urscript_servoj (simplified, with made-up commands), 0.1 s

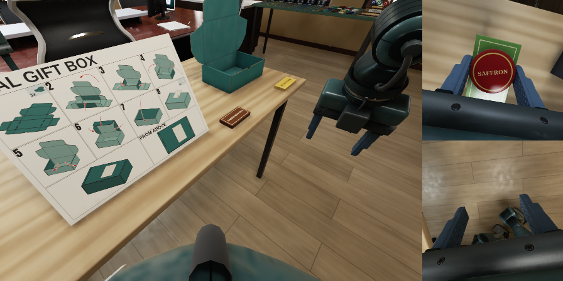R joints 118 60 -100 126 -82 96 -81, 380 -250 140, 16 -12 -98, -57 -82 1, 74. L joints 101 57 -79 60 72 -101 47, 550 528 187, 18 21 -96, 74 -67 -1, 57. Torso joints 267. Base. Head 0 44. Camera 112 0 399, 72 0 -69, 0 -100 0
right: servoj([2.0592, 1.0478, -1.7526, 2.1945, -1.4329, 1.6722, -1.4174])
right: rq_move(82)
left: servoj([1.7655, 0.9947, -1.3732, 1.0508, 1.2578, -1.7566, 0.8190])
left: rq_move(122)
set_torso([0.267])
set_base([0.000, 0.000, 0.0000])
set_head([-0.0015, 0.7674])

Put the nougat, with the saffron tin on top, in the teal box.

right: servoj([2.0600, 1.0482, -1.7520, 2.1948, -1.4323, 1.6725, -1.4177])
left: servoj([1.8683, 0.9201, -1.3438, 0.9643, 1.2379, -1.8547, 0.7157])
left: rq_move(145)
set_head([0.0003, 0.7675])
